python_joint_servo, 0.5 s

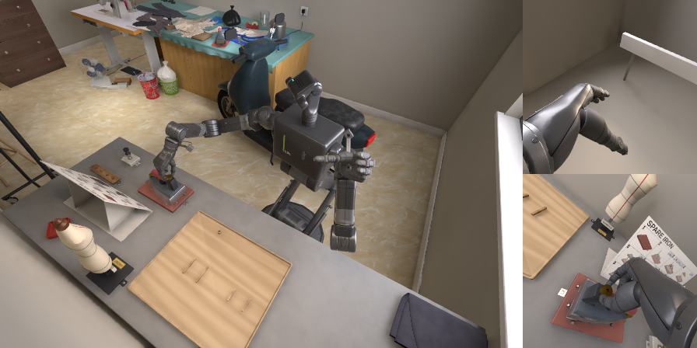R joints 55 53 -22 97 56 -88 13, 549 -380 174, 1 -3 -100, 99 10 1, 9, tips 17 29 125, 16 63 126, 6 44 70, -10 42 62, -21 40 56. L joints 70 31 0 131 -3 -64 91, 412 309 663, 84 -32 44, 0 -81 -59, 96, tips 15 12 123, 21 -106 124, 4 -106 125, -13 -107 122, -28 -104 102. Torso joints 246. Base. Camera 871 462 1088, -51 -44 -74, -67 74 3
right.servo_j([0.952, 0.929, -0.381, 1.692, 0.976, -1.534, 0.223])
right.gripper.move(0.009)
right.move_thumb(0.017, 0.029, 0.125)
right.move_index(0.016, 0.063, 0.126)
right.move_middle(0.006, 0.044, 0.070)
right.move_ring(-0.010, 0.042, 0.062)
right.move_little(-0.021, 0.040, 0.056)
left.servo_j([1.217, 0.543, -0.006, 2.293, -0.050, -1.117, 1.580])
left.gripper.move(0.096)
left.move_thumb(0.015, 0.012, 0.123)
left.move_index(0.021, -0.106, 0.124)
left.move_middle(0.004, -0.106, 0.125)
left.move_ring(-0.013, -0.107, 0.122)
left.move_little(-0.028, -0.104, 0.102)
torso.move(0.246)
base.move(0.000, 0.000, 0.000)

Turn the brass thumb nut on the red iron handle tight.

right.servo_j([0.952, 0.929, -0.381, 1.694, 0.976, -1.535, 0.225])
right.gripper.move(0.013)
right.move_thumb(0.005, 0.028, 0.124)
right.move_index(0.027, 0.065, 0.125)
right.move_ring(-0.010, 0.042, 0.061)
right.move_little(-0.022, 0.040, 0.056)
